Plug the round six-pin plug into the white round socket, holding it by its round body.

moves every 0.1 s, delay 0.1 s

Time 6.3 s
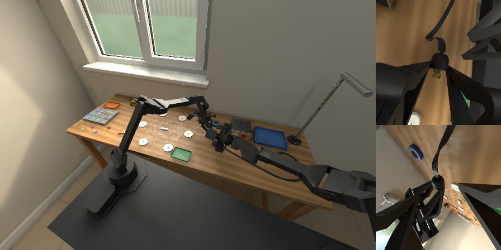C543 R537647389473556578464569438066 L532653396532580448458463417026

hold
R495487504
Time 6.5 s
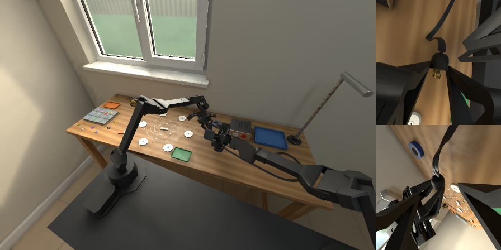C543 R537648390473556578466571438066 L532653396532580448458463417026

hold
hold
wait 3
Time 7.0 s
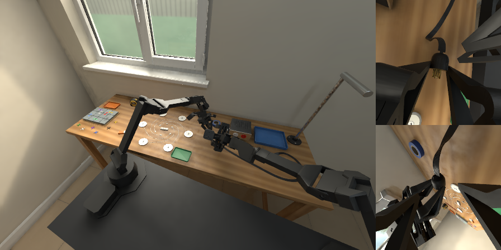C543 R537648390473556579466571438066 L532653396532580448458463417026

R498494510502502504484
R499500518502505506476
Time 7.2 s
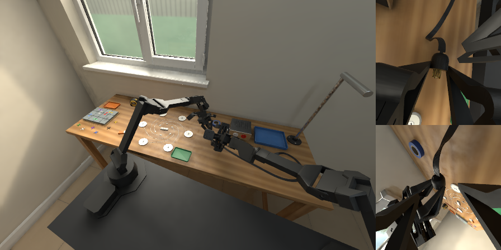C543 R537648390473556579466571438063 L532653396532580448458463417026

R499504522502506506500
R499502523
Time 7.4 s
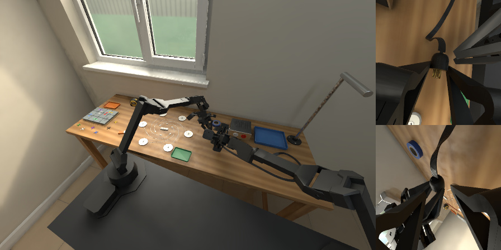C543 R536650392474555579462569439042 L532653396532580448458463417026

R499497518503502503500
R498493513
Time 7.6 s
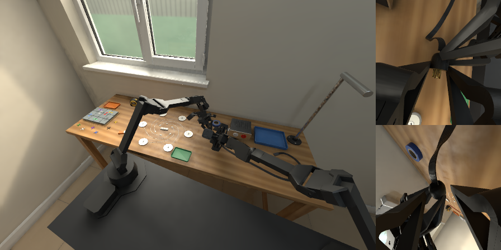C543 R536653395475555580460569440042 L532653396532580448458463417026

R497489509
R497487508502500502460
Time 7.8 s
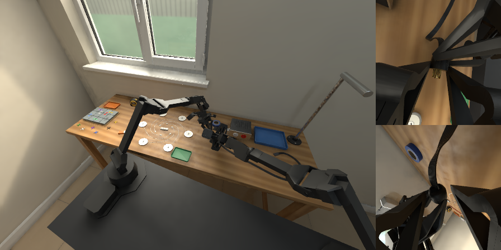C543 R536654397475555580460569440042 L532653396532580448458463417026

R497486506502500502460
R499486505502501502460
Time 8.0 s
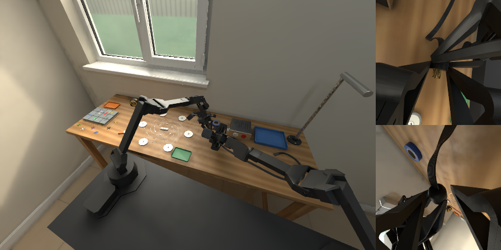C543 R536654397475555580460569440028 L532653396532580448458463417026

R499487504502501502490
R500487504502501503490
R500487504502501503490
hold
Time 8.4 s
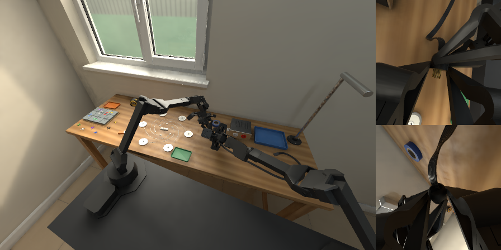C543 R536654397475555580460569440025 L532653396532580448458463417026

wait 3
R500487504502500502500 L503491501501500498512
R499487504503500501500 L503490501
L503483502502500497500
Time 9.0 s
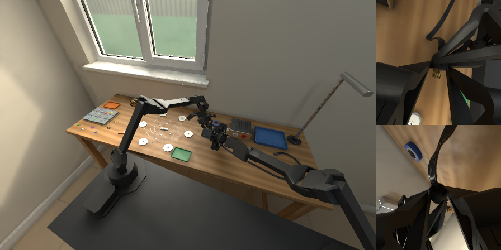C543 R536654397475555580460569440025 L532653396532580448458463417035

L503475504503500496500
R499487503502499501500 L500469507
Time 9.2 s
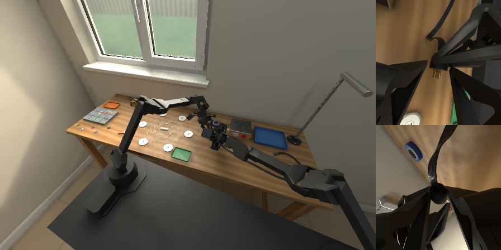C543 R536654397475555580460570440025 L532653396531580448458463417038

R500486503 L495464511504500496500
R505478500502501503500 L485459514
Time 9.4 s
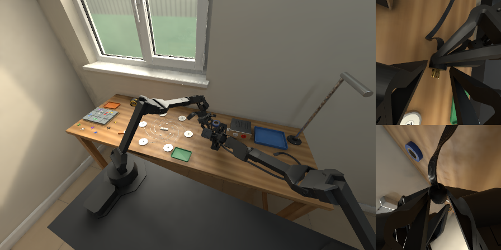C543 R536654397475555580461570440025 L532652396531580448458463417038

R512471498502504507500 L474455517505499497500
R521470494499511512500 L464454517511497497500
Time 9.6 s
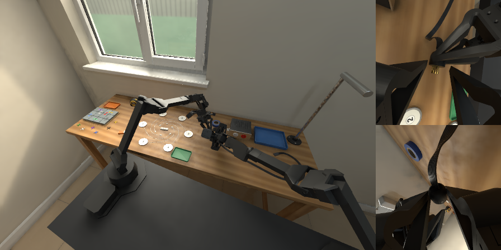C543 R536654397475555580461570440025 L530649398531580448458463417038

R529466492496517518500 L455457515516494498500
R535472490492523524500 L450461511520493498500
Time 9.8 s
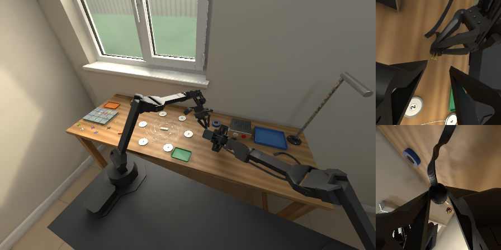C543 R538656396476557579456566439025 L525644400532581451458465416038

R540481489488528527500 L446466508521493498500
R543487490487531529500 L442471504520493498500
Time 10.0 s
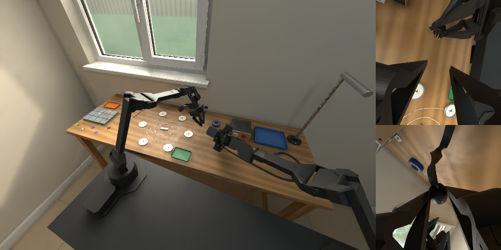C543 R543655394479559578442557442025 L517640402533585460462473412038

R543489492487532529500 L440476502519493498500
R541489494488533529500 L439479499518493499500
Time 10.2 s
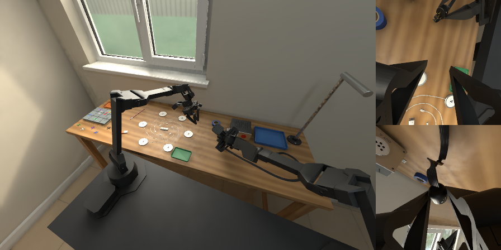C543 R550657392484563576425542449025 L508637403534589469464482408038

R538491496488533529500 L440483497517494499500
R534497500488534528500 L442485495515495499500
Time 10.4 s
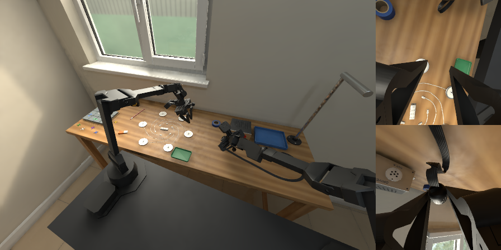C543 R556659390488568572411525461025 L498635403535591479468490406038

R531503503487534527500 L446487495514496499500
R528503507488534526500 L453489496512496499500
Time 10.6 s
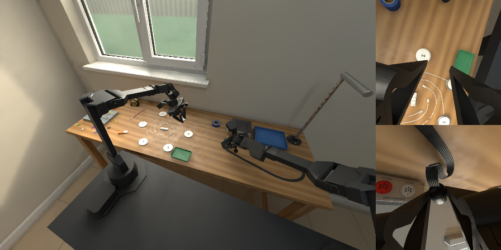C543 R562662389491572568403508478025 L489633402535593487471498404038

R524502511488534525500 L462491496510497499500
R519502514490530522500 L475492497
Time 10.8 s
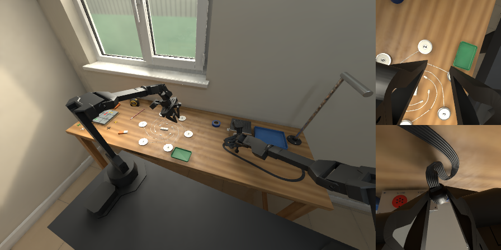C543 R567664389493577564400493497025 L481632401535593493473503404038

R514500515492525518500
R509496516496516512500
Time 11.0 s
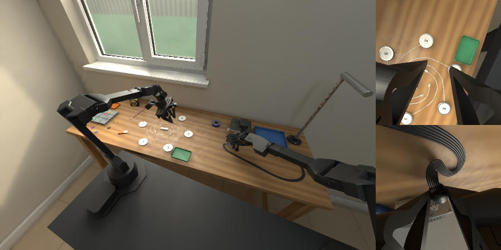C543 R571666391495581559403481517025 L476632400535594497474507404038

R505494516
R502492513
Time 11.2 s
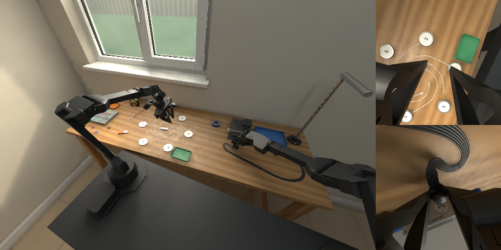C543 R573668393495583556408475529025 L475632400535594497474507404038

hold
hold
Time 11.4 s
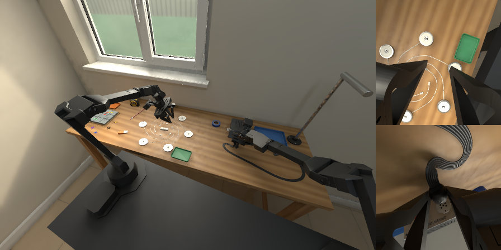C543 R574668394495583555409474532025 L475632400535594497474507404038

hold
hold
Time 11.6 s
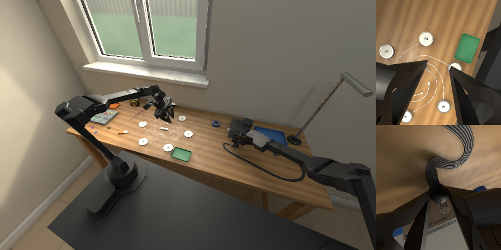C543 R574669395495583555409474532025 L475632400535594497474507404038

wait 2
R500487509503500502500
R501485513503501504500
R503484516
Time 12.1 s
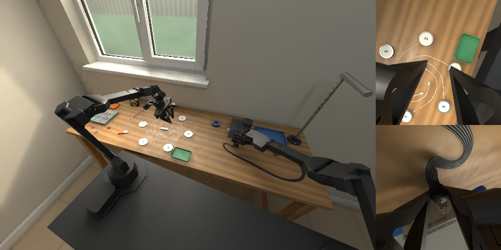C543 R574668395495583555409474531025 L475632400535594497474507404038

R504485517503501504500
R504487515
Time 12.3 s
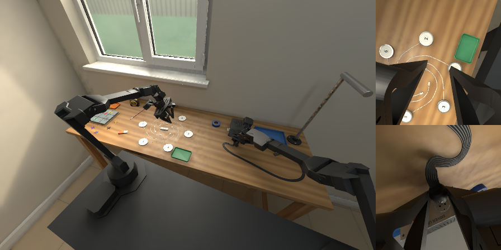C543 R575668397494583555409472532025 L475632400535594497474507404038

R502488512
R500488509
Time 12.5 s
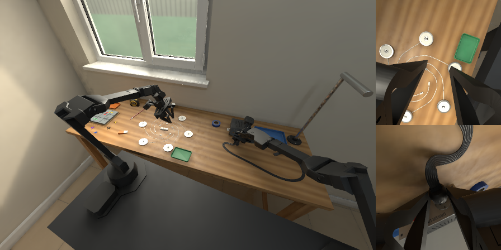C543 R576667398493583556410471532025 L475632400535594497474507404038

hold
hold
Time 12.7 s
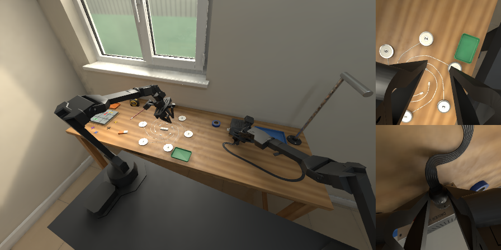C543 R576667399493583556410471532025 L475632400535594497474507404038

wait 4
R499488507502501501500
R499487508501501501500
R499487508
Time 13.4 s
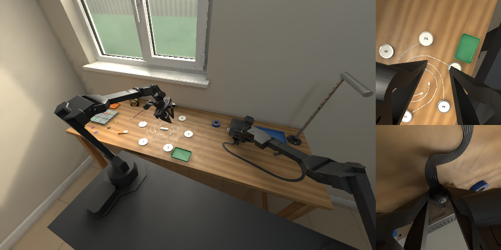C543 R576667399493583556410471532025 L475632400535594497474507404038

R500488508
R501488508
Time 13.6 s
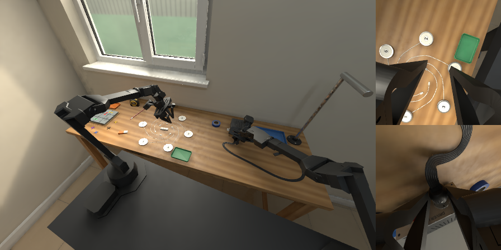C543 R575667400493583555410471533025 L475632400535594497474507404038

R503488509
R507487511503501501500
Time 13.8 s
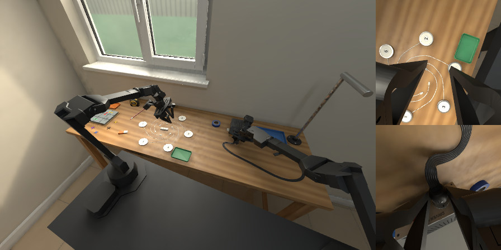C543 R575667400493584555410471533025 L475632400535594497474507404038

R512486512504502500500
R512486512
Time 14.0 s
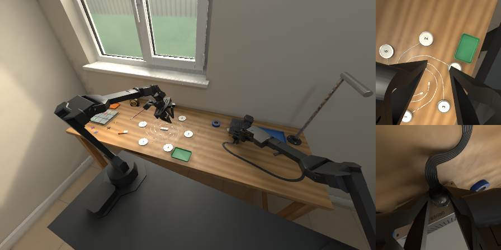C543 R576667400493583555410471533025 L475632400535594497474507404038

hold
hold
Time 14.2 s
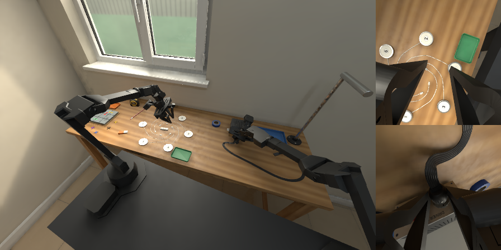C543 R576667401493583555410471533025 L475632400535594497474507404038

hold
R514486512
R518486515
R526485518504503500500
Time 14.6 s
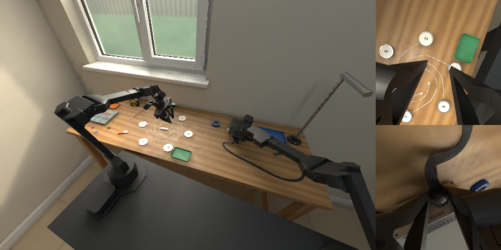C543 R576667401493583555410471533025 L475632400535594497474507404038

R541482524505505499500
R579475538509511498500
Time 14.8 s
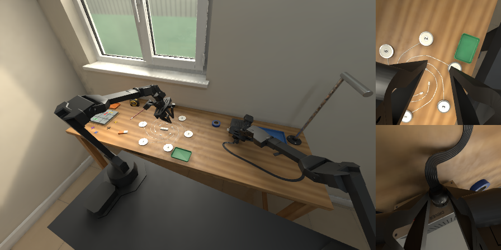C543 R576667401493583555410471532025 L475632400535594497474507404038

R616468552512516496500
R625466555512518496500
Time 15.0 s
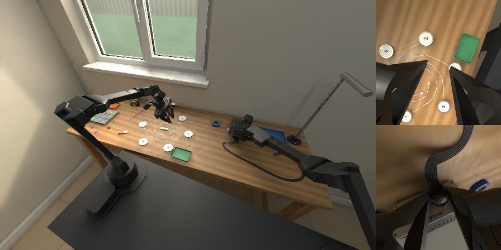C543 R576667402493583555410471532025 L475632400535594497474507404038

R625466554
R498484504503500501500 L501495501501500499500
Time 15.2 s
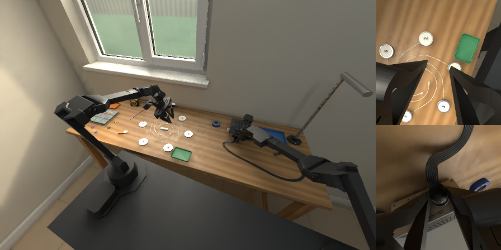C543 R576667403494583556409472531025 L475632400535594497474507404038

hold
hold
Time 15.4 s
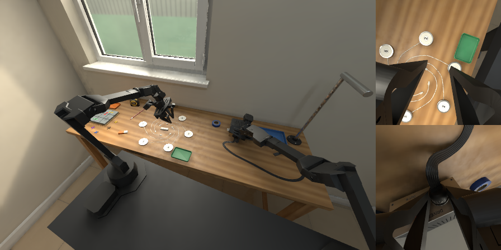C543 R577667404494582556409472531025 L475632400535594497474507404038

hold
R497484501 L501495501
R496483501
R487479497503498502500
R481476495503497502500
R489481498503498502500
R499487503503500501500
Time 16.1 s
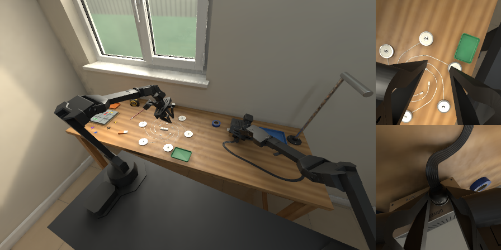C543 R577667403494582557409472531025 L475632400535594497474507404038

R501488504
R501488504502500500500
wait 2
R500479504504500501520
R499471504505500501500
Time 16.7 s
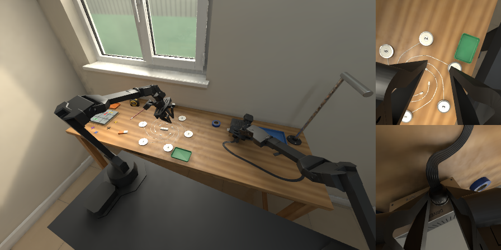C543 R577667403494582557409472531034 L475632400535594497474507404038

R498466502505499502500
R496461498
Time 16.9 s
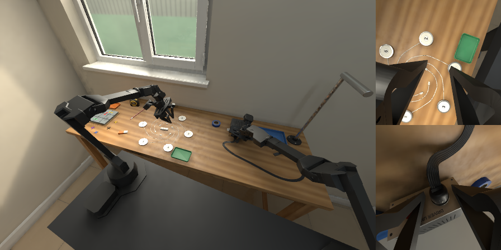C543 R577667403494582556409472531045 L475632400535594497474507404038

R496452491
R495445484
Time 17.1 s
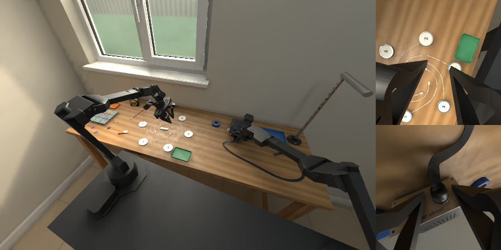C543 R577666402494582556409472531045 L475632400535594497474507404038

R494438477
R492434474505499501500
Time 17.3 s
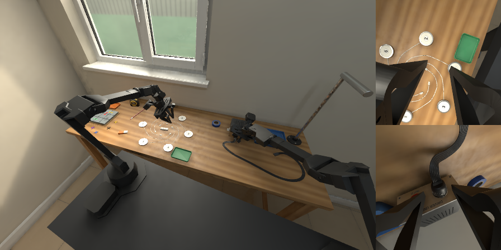C543 R577661399494582556409472531045 L475632400535594497474507404038

R493434473
R494438475
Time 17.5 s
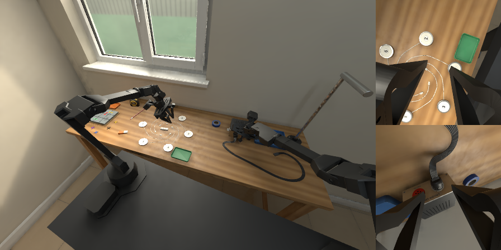C543 R576653394494582557409472531045 L475632400535594497474507404038

R495445479
R496453484
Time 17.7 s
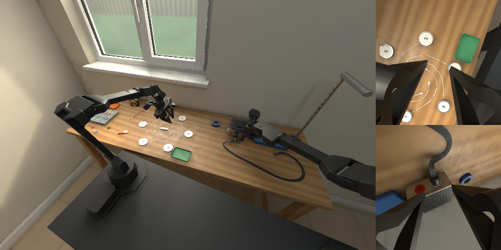C543 R575648391494582557409472530045 L475632400535594497474507404038

R498462490503500502500
hold
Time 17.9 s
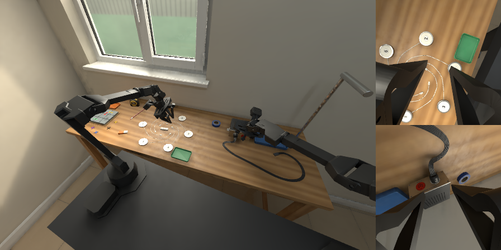C543 R575644388494582557409472530045 L475632400535594497474507404038

hold
hold
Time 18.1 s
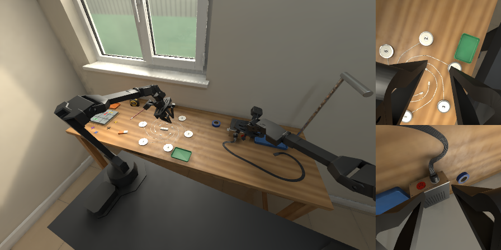C543 R574643387494582557409472531045 L475632400535594497474507404038

hold
hold
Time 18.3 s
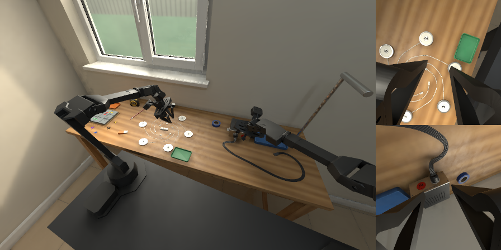C543 R574643387493582556409472531045 L475632400535594497474507404038

hold
hold
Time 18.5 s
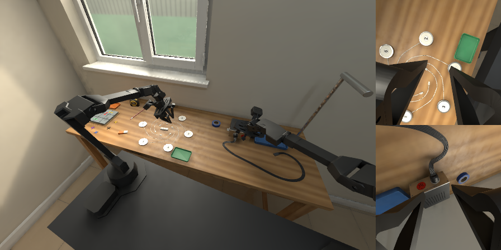C543 R574643387493582556409472531045 L475632400535594497474507404038

hold
hold
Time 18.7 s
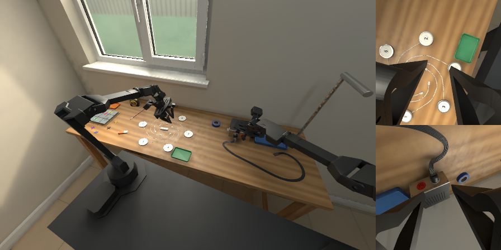C543 R574643387493582556409472531045 L475632400535594497474507404038

done
